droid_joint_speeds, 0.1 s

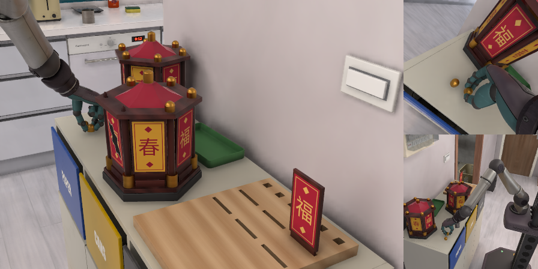R joints -25 43 24 96 -79 35 96, 518 348 920, 0 0 -100, 99 13 0, 12, tips 15 32 124, 24 58 125, 6 60 125, -10 43 56, -22 42 51. Torso joints 699. Base. Camera 155 -830 1450, 48 77 -42, 85 -52 2

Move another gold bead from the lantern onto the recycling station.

[0.00, 0.00, 0.00, 0.00, 0.00, 0.00, 0.00, 0.85, 0.000, -0.038, 0.006, 0.002, 0.027, 0.005, 0.000, 0.027, 0.006, 0.000, 0.000, 0.000, 0.000, 0.000, 0.000, 0.000, 0.000, 0.000, 0.00]
